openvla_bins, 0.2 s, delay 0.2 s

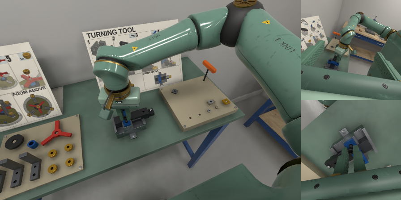R -86 56 481, 0 65 76, -100 1 -1, 12. L -334 -32 201, 91 -27 31, 41 61 -67, 110. Base. Head -21 50. Camera 488, 0 -64 -76

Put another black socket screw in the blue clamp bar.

128 131 130 129 128 128 0 128 128 128 128 128 128 255 128 128 128 128 128
